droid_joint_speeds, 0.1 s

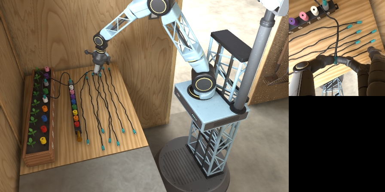R joints 28 27 -15 108 7 34 78, 576 -437 1018, 13 -17 -98, -55 -83 7, 4, tips 0 -18 158, 30 100 174, 0 9 162, -30 107 171. Torso joints 513. Base. Camera 822 1015 2073, -28 -70 -66, -93 36 2

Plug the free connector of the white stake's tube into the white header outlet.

[-0.08, -0.14, -0.02, 0.07, 0.03, -0.66, 0.04, 1.00, 0.000, 0.000, 0.000, 0.000, 0.000, 0.000, 0.000, 0.000, 0.000, 0.000, 0.000, 0.000, 0.000, 0.000, 0.000, 0.00]
